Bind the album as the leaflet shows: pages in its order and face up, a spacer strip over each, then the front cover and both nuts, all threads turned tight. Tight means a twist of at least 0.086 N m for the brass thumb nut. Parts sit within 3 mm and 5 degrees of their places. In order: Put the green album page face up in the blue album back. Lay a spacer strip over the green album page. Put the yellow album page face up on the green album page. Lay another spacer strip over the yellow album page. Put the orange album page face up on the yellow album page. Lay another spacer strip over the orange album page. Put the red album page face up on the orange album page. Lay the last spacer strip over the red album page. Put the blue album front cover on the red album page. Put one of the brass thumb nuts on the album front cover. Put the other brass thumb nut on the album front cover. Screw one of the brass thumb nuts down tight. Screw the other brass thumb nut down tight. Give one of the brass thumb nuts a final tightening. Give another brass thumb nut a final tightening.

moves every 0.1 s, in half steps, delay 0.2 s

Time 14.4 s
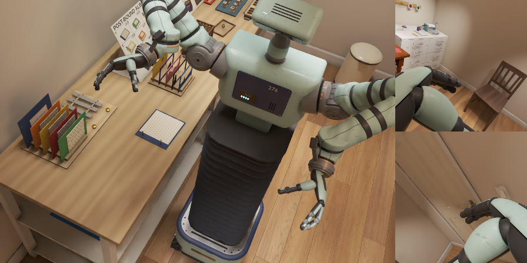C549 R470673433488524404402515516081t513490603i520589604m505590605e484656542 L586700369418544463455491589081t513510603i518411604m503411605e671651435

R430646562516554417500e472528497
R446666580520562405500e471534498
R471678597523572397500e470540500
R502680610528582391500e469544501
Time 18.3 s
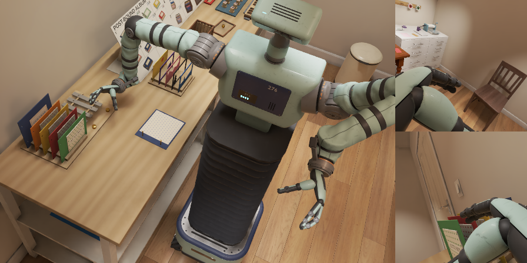C549 R442790525498523403409460493081t513490603i520587605m505589605e472721566 L586700369418544463454491589081t513510603i518411604m503411605e671651435

R462510471495544464500t500512500i500489500m500488500
R462510468492530458500t500512500i500489500m500488500
R468508473491518466500t500513500i500489500m500488500
R476506482494512475500t500512500i500488500m500488500
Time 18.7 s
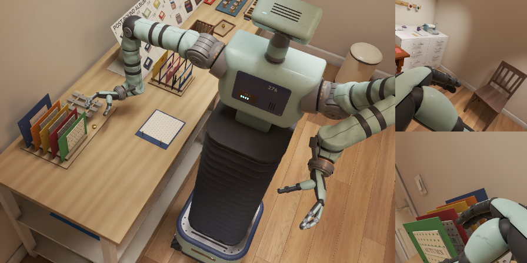C549 R434794520470525408406479526055t513505604i520571606m505575605e470719563 L586700369418544462454491589081t513510603i518411604m503411605e671651435

R487500490495506486500t500510500i500494500m500488500
Rt500509500i500494500m500495500
Rt500503500i500496500m500495500
Rt500504500m500497500
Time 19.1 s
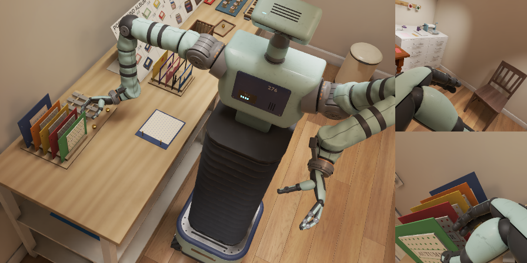C549 R428796516466526410407500536028t513518605i520558606m505560605e468716560 L586700369418544463454491589081t513510603i518411604m503411605e671651435

R502498501502500501500t500505499i500496499m500496499
R491508498504504508500t500501500i500499500m500499500
R482518494506506515500t500501500m500499500
R480516480506504512500i500501500
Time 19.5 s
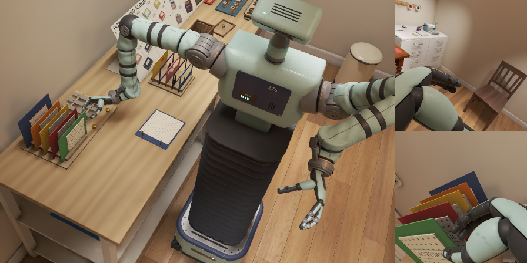C549 R428796516466526410407500536018t513524605i520554606m505555605e468716560 L586700369418544463454491589081t513510603i518411604m503411605e671651435

R483510467
R486508462500502500500
R488506466
R495502481
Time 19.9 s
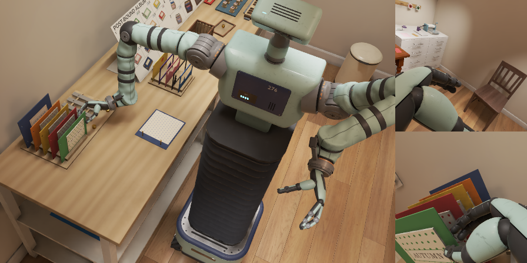C549 R424800512461526412408492538017t513524605i520554605m505554605e469723558 L586700369418544463454491589081t513510603i518411604m503411605e671651435

hold
Rm500501500
R502496501t500503500i500498500m500497500
Rt500505500i500495500m500495500
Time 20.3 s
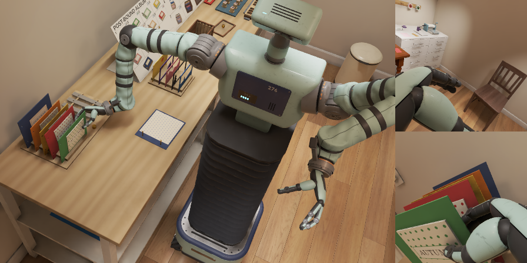C549 R422801507460526412408492539017t513524605i520554605m505553605e468725557 L586700369418544463454491589081t513510603i518411604m503411605e671651435

Rt500505500
Rt500505500i500495500m500495500
Rt500505500i500495500m500495500
Rt500505500i500495500m500495500
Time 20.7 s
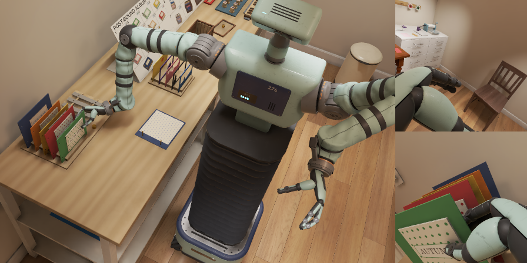C549 R422801507461526412408492539009t513528605i520550605m505550605e468725557 L586700369418544463454491589081t513510603i518411604m503411605e671651435

Rt500505500i500495500m500495500
Rt500503499i499499499m500499499
Rt501508497i499497498m500498498
Rt501511495i499496498m499496497
